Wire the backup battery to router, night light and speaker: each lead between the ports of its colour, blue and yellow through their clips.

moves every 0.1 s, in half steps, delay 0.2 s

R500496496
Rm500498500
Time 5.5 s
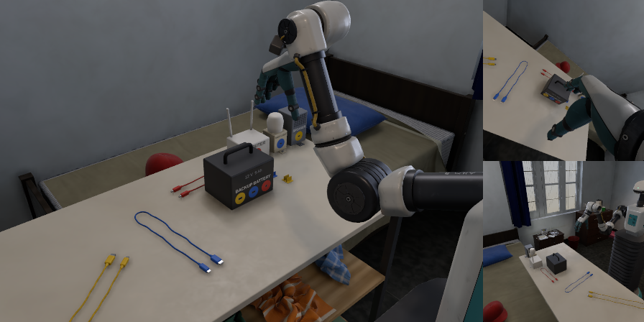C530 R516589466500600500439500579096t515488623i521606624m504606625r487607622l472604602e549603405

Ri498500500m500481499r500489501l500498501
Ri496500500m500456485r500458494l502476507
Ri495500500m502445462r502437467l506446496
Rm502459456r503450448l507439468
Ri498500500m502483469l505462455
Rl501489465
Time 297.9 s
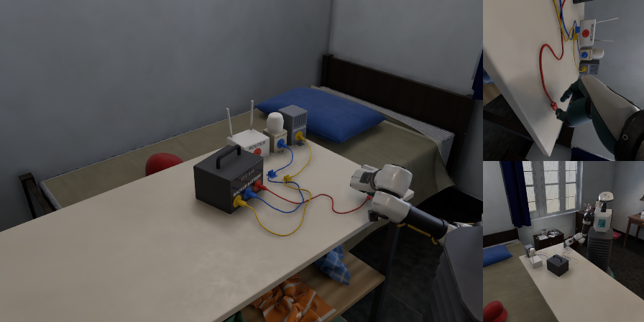C530 R592681514546570555423500564005t516533623i516563624m506543573r490540565l479539559e656682456

R502510499502500499500m500500501
hold
Rt501497501
hold
Rt501505500i500497500
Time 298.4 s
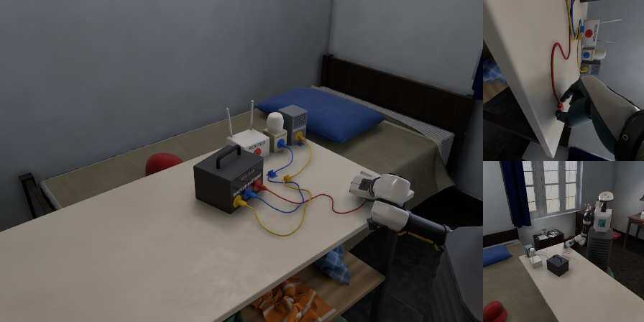C530 R593684514547568557423499564010t514529624i515564625m506543574r490540566l478539560e658682453

Ri500496500
Rt501506500
Rt501505500i501495500
Rt501505500i501494500
Rt501505500i501494500
Rt500505500i501492500
Rt501504499i501493498
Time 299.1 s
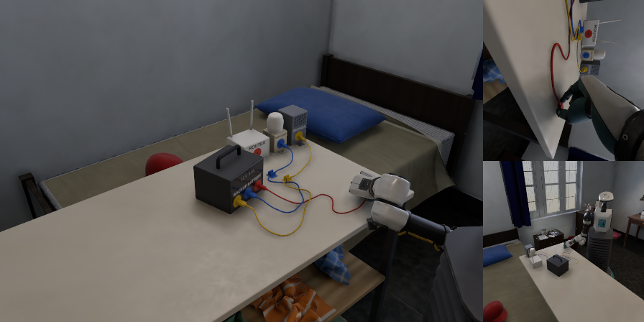C530 R592684514546568557423499564002t515535625i515562626m506543574r490540566l478539560e658682453

Rt501510496i502487495m500500498r500500498l501500498
Rt502516493i503482492m500500497r500500497
Rt502517493i503481492m500500497l501501497
R503498496t502517494i504480493m500500497r500500497
R503492496t502516494m500500497r500500497l501500498
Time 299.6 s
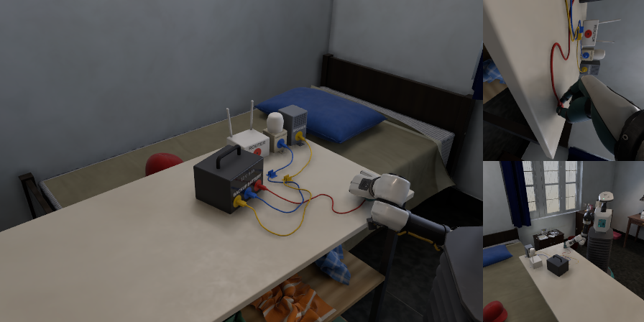C530 R592684514546568557423499564000t515538624i515560626m506544573r490540564l479539558e658682453

R501482497m500500497r500500497l500500498
R501470497i502480492m500500497r500500497l500500498
R499456498t502514495i500483493m500500497l500500498
R499456498t503509498i499488496m500500497r500501497l500501498
R501464497t503507498i499491497m500500497l500501498
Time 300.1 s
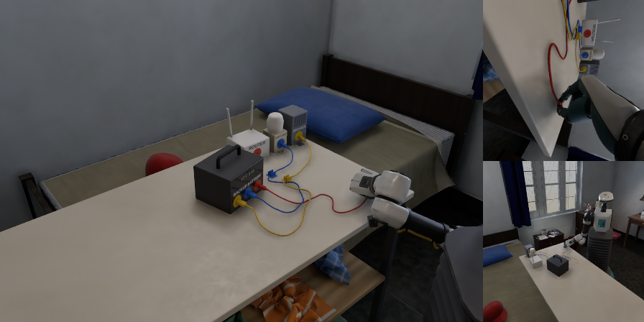C530 R593681514547568557423500564000t514538624i519559626m506544568r490540560l479540555e657682454

R501476497t503509498
Rm500501498r499501499l500501499
Rr499502499
hold
hold
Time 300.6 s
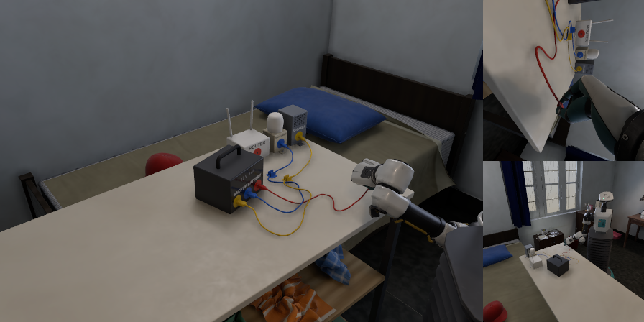C530 R593674514547568557423500564000t515536625i516559626m507544564r490541557l478541552e652682456

R499496514500498500500
R498494533500494500500
R494490560500488500500
R489490576500484500500
R479488582502478499500t501511496i501490497
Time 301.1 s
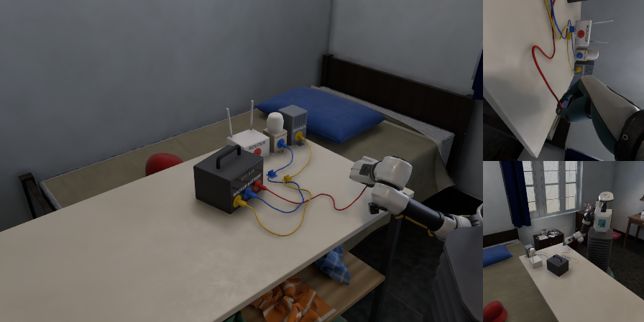C530 R592674518545568558421500562000t516536625i516559626m507545563r490543556l478542552e654681462

R465490578505470497500t501513495i502488496
R453488576505464497500t501515495i502486495
R439490572504460498500t502516494i503484494l500500499
R425488568501454502500t502518493i503482493
R414490563495452503500m500500499
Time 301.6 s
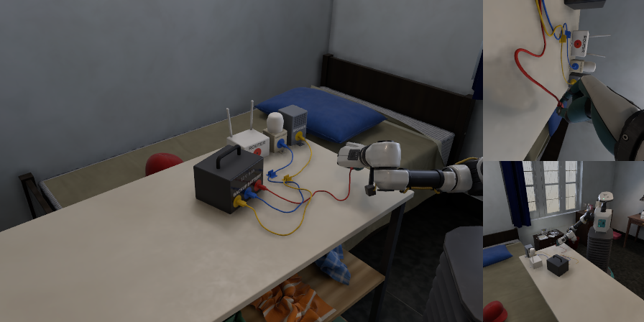C530 R583672540531565569409501541000t515537624i516559626m507545563r490543556l478542552e667658499

R404490557489450504500
R400492550486452503500
R396488543488448502500
R395488525493444504500
R399484512500442504500
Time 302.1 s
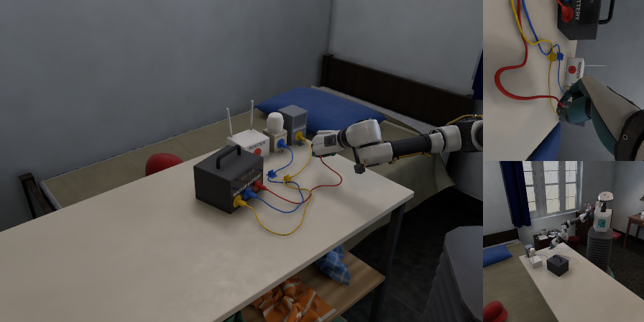C530 R559670556502571571400502501000t515537624i516558626m507545563r490543556l478542551e664634518

R404486500505442504500
R408484493507440505500
R411486496507444505500
R421490506507454505500
R438494511505468504500
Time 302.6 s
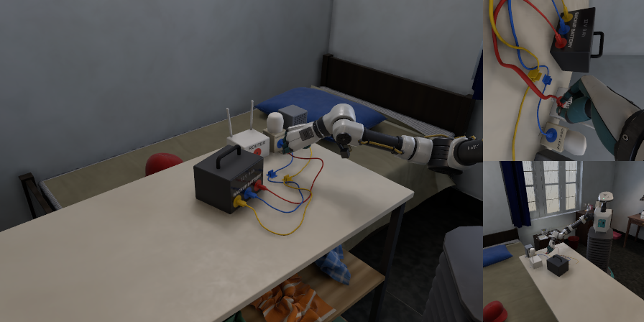C530 R533668558466570563412500452000t515537624i516558626m507545563r490543556l478542551e644648512

R461496512502482504500
R482496510t503515495i503485494
R496496505500498500500t502510497i502490496r500501499
R502496499t502508497i502491497
Ri501491497m500500501
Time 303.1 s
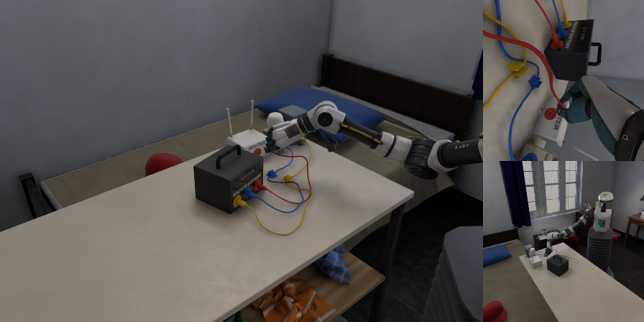C530 R521667561453568556423500436000t515537624i516559626m507545563r490543556l478542551e627648509

Rr500499501l501500501
hold
hold
hold
hold
hold
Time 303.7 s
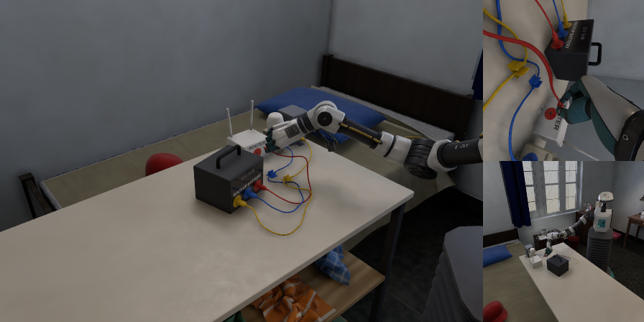C530 R521667561453568556423500436000t516537624i516559626m507545563r490542557l478542551e627648509

hold
R500500500
R497506504
R492518507503498501500
R490528510
R489532513503498501500
R490528515503498501500
R489522513
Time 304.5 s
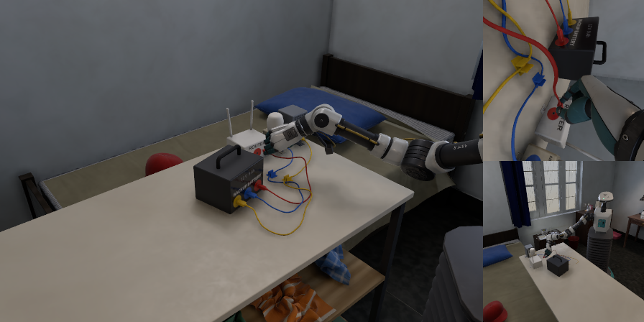C530 R519672562452567556424500435000t516537624i516559626m507545563r490542557l478542551e624649507

R489512513501498502500
R491504509
R495498507
R496496505
R496496505
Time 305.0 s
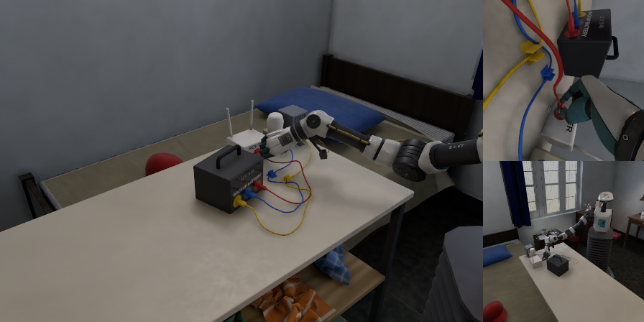C530 R516677567450566556425500434000t516537624i516559626m507545563r490542557l478542551e617648506

R497496504t500510497i501490497
R497494504t500511497i502488497
Rt499513496i502487496r500501499
Rt499514496i503484495m500500499
Rt499515495i503482494l500500499
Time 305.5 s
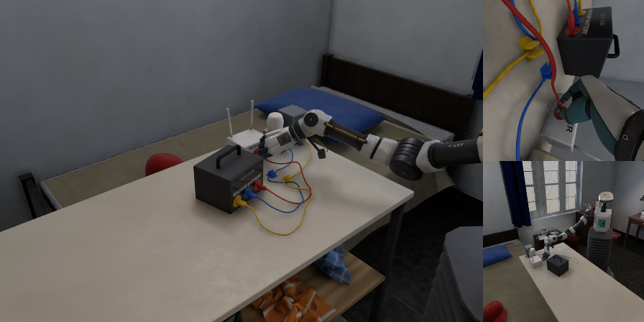C530 R515677567450566556425500434000t517537624i516559626m507545563r490542557l478542551e615646505

Rt499517494i503481492
hold
hold
hold
Rt500525489i503473488m500500501l500500501
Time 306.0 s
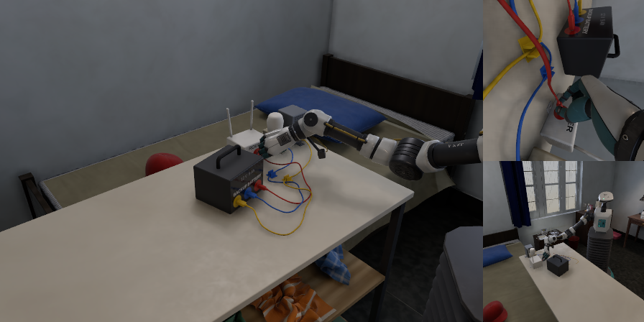C530 R515678567451567556425500434000t517538624i518559626m507545562r490543556l478542551e615646505

Rt501531485i504468484
Ri505468483
Rt501531485i507467483l501500500
Rm500500499
hold
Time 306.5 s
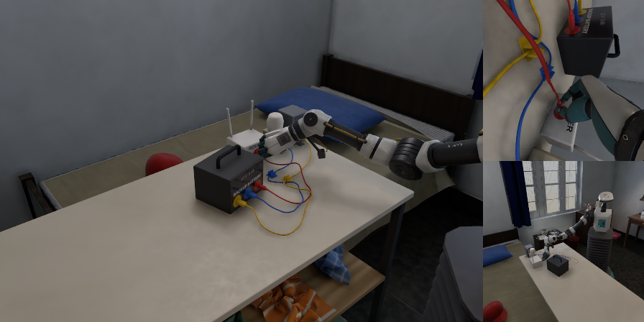C530 R515678568451566556425500434000t518538624i516558626m507545563r490543556l478542551e615646505

hold
R499494503
R498494505
R497496506
R497496506
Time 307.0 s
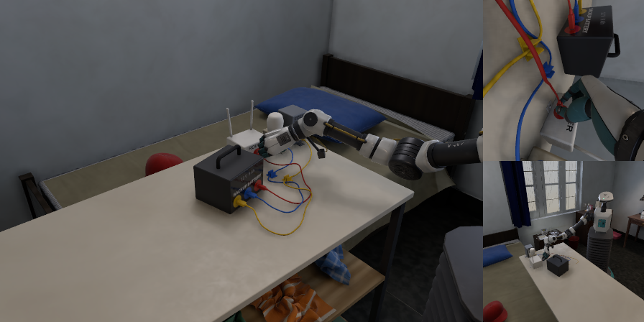C530 R515677568451566556425500434000t517538624i516558626m507545562r490543556l478542551e615646505

R497494506t500531485
R498494508
hold
hold
hold
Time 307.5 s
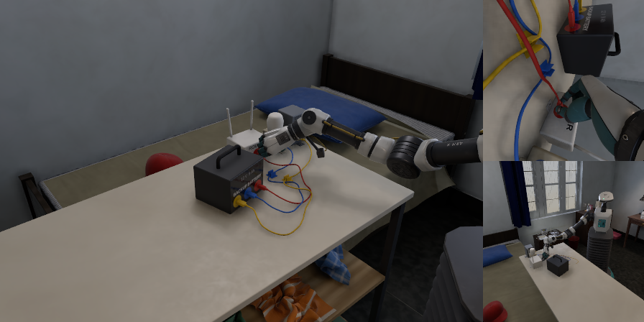C530 R514678569451567556425500434000t518538624i516558626m507545562r490543556l478542551e613645505

Rt499531485i507467482
hold
hold
Rt499534482i507464479
hold
Ri507463479
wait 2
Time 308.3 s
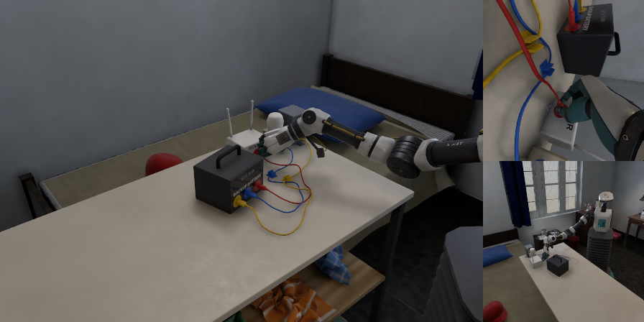C530 R514678569450567556425500434000t517538624i516558626m507545562r490543556l478542551e613645505

R497496506
R495496507
R493496508
R493494508
R493496508
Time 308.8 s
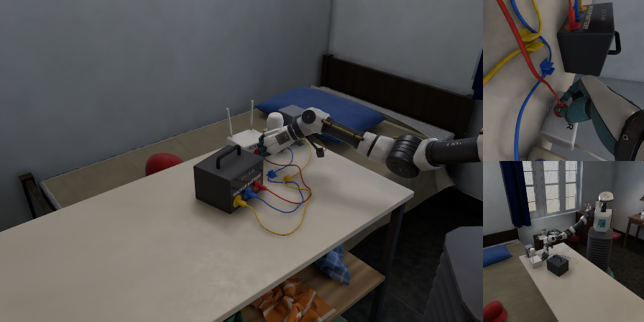C530 R514678569451567556425500434000t517539624i517558626m507545562r490543556l478542551e612644505

R493496508
hold
R493498508t503535481
hold
hold
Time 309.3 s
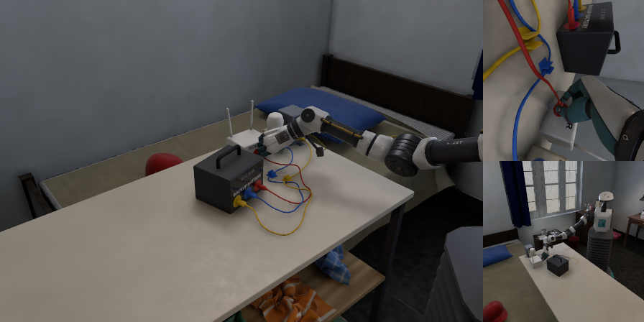C530 R514677570451567556425500433000t517539624i517558626m507545562r490543556l478542551e611643505

hold
R496498502
R499498498
R503498496
R505498493
R504498491
hold
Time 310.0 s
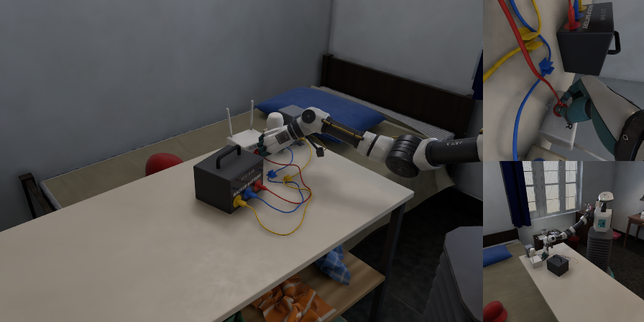C530 R514677570450566556425500434000t517539624i517559626m507545562r490543556l478542551e612644505

R503496494
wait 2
Rt502519493i503480492
Rt501500500i500499500
Rt500498500i500502500
Rt500497500i500504500
R503496496t500492499i500507499m500500502r500499502l500499501
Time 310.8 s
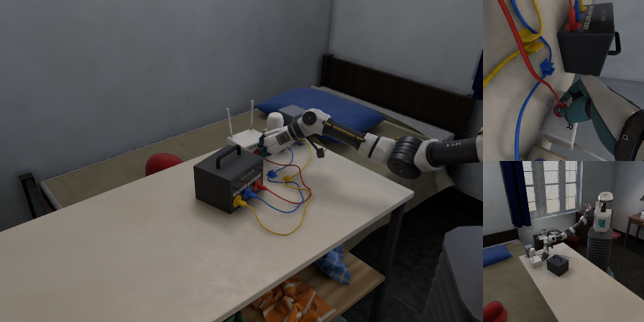C530 R514678569450566556425500434000t516537624i516559626m507545562r490543556l478542551e614645505

Rt499491499i499507499m500499507r500498506l501497503
Rt499494500i499503500m500499505r500499504l500498505
Ri499500500m500499507r500497504
R503492496t500501501i500498500m499500505r500498504l500500502
R503484494m499500505r500499505l501500502
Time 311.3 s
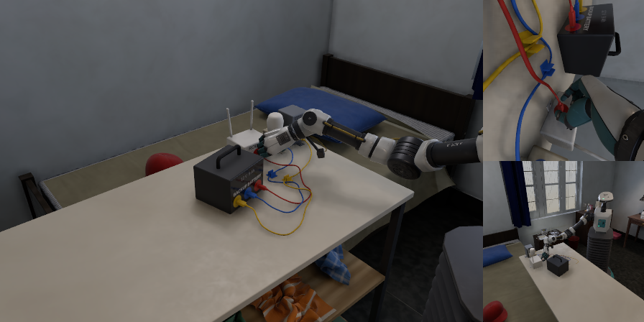C530 R514678569450566556425500434013t515528624i515567625m507544568r490542561l479539554e614645505

R509474488t500501500
R515462482m500500502l501500502
R518460479l500500502
R517462477
R513472482
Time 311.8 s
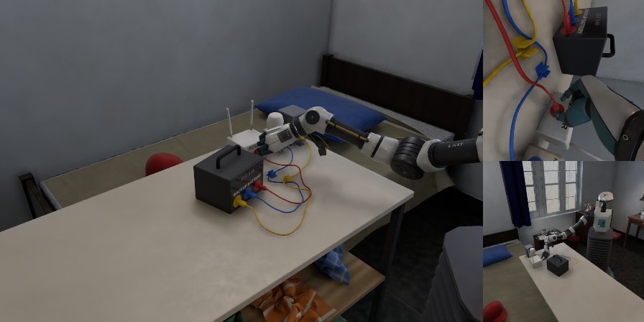C530 R516674567450566556425500434011t515529624i515566626m506543573r490540566l479539558e617646506

hold
hold
R501496497
hold
hold
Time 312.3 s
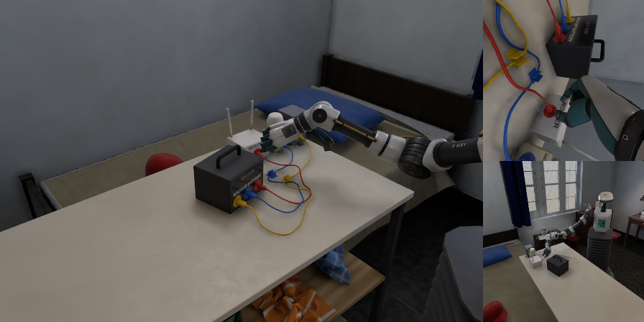C530 R518669564451566556425500434011t515529624i515566626m506543574r490540566l478539559e622647508

hold
R511484487495500496500t500488500i500512500
R521468472490500490500t500481500i500519500
R538442452481500483500
R549422435472500479500
R556414426468500474500
R556416426469500472500
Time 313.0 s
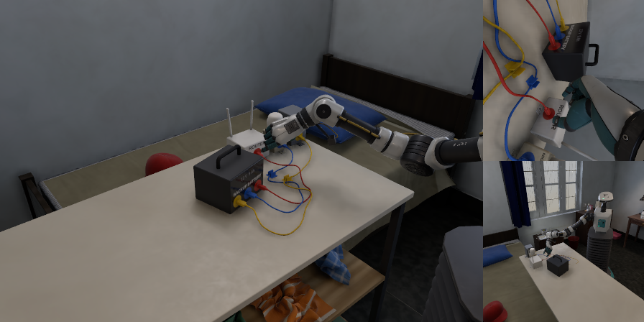C530 R522663559455573551425501434035t515513625i515582626m506543574r490540566l478539559e626645510

R544432442474500478500
R529456461483500486500
R515476481492500493500
R505488493496500497500
hold
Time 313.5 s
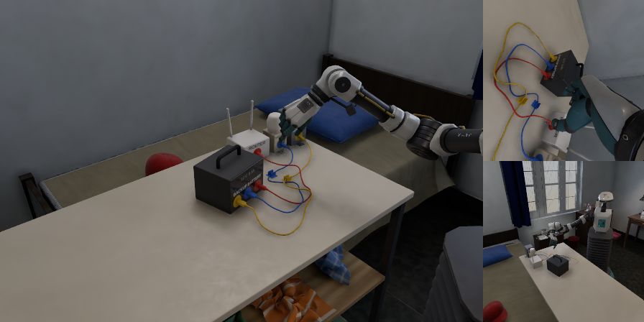C530 R534647543471590533425500434040t515509624i515585626m506543574r490540566l478539559e630636517

hold
hold
R503496496
hold
hold
hold
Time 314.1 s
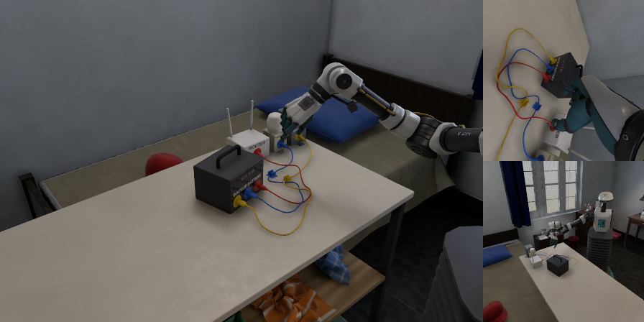C530 R535646543472591532425500434040t515509624i515585626m506543574r490540566l478539559e630636517

hold
hold
hold
hold
hold
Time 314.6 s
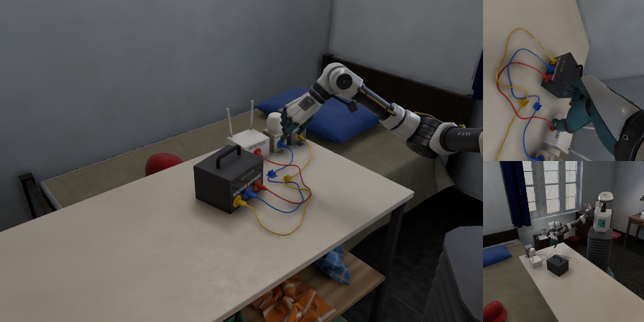C530 R535646543472591532425500434040t515509624i515585626m506543574r490540566l478539559e630636517

hold
hold
hold
hold
hold
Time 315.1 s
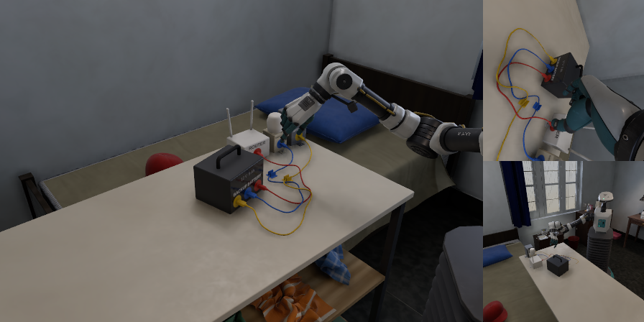C530 R535646543472591532425500434040t515509624i515585626m506543574r490540566l478539559e630636517

done
